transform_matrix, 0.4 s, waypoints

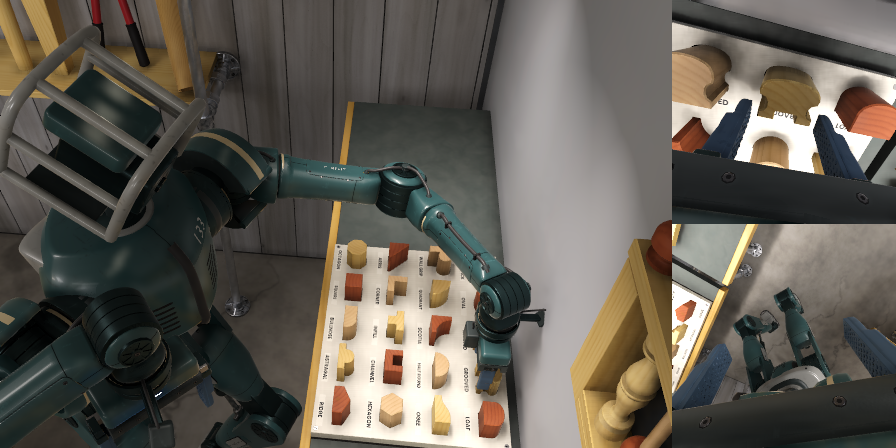R 291 -218 367, 0 0 -100, -35 -94 0, 110. L 568 235 80, 0 0 -100, 42 -91 0, 61. Base. Camera 649 -426 1124, -34 58 -74, 86 51 1
right matrix: 0.938 -0.345 -0.001 0.291 -0.345 -0.938 -0.003 -0.218 0.000 0.003 -1.000 0.367; gripper: 0.110
left matrix: 0.906 0.424 0.000 0.568 0.424 -0.906 -0.002 0.235 0.000 0.002 -1.000 0.080; gripper: 0.061
base: 0.000 0.000 0.000

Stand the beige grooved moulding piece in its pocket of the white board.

right matrix: 0.938 -0.345 0.000 0.291 -0.345 -0.938 -0.003 -0.218 0.001 0.003 -1.000 0.368
left matrix: 0.906 0.422 0.002 0.524 0.422 -0.906 -0.004 0.220 0.000 0.005 -1.000 0.162
